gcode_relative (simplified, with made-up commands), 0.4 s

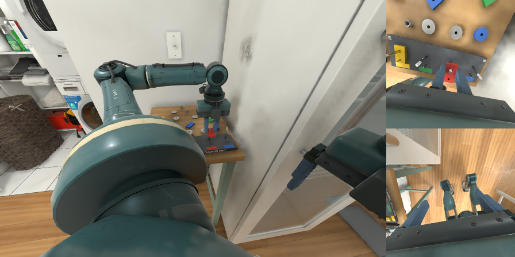R 283 56 167, 0 0 -100, 0 -100 0, 110. L 303 419 74, 0 0 -100, 96 -29 0, 25. Base. Head 65 36. Camera 67 79 378, 34 73 -59, 90 -43 0

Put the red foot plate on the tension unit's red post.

T2 G91 G1 X-0.2 Y-0.1 Z-21.6 A0.0 B0.0 C0.0 S17.2
